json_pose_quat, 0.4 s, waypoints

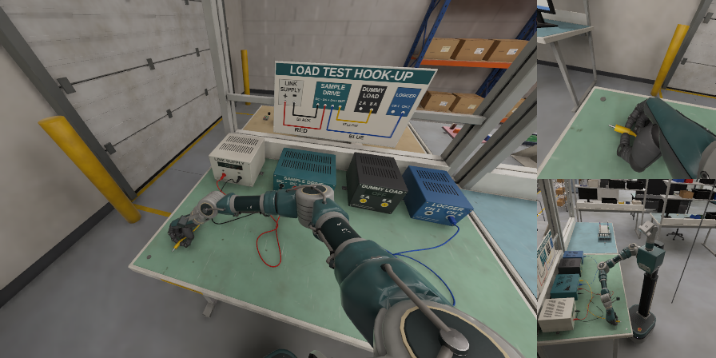R 555 119 -4, -31 37 -88, 76 65 1, 1, tips 18 35 106, 18 59 108, 6 44 74, -10 40 66, -21 39 60. Base. Head -25 42. Camera 129 -38 606, 67 -31 -67, -42 -91 0
{"arm": {"position": [0.555, 0.119, -0.004], "rotation": [0.224, -0.404, -0.880, -0.107], "gripper": 0.001, "thumb": [0.018, 0.035, 0.106], "index": [0.018, 0.059, 0.108], "middle": [0.006, 0.044, 0.074], "ring": [-0.010, 0.040, 0.066], "little": [-0.021, 0.039, 0.060]}, "base": [0.000, 0.000, 0.000], "head": [-0.434, 0.732]}

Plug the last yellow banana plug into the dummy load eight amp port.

{"arm": {"position": [0.554, 0.117, 0.000], "rotation": [0.224, -0.405, -0.880, -0.105], "gripper": 0.000, "thumb": [0.020, 0.049, 0.098], "index": [0.021, 0.044, 0.099], "middle": [0.006, 0.044, 0.069], "ring": [-0.010, 0.040, 0.061], "little": [-0.021, 0.039, 0.057]}, "head": [-0.433, 0.732]}
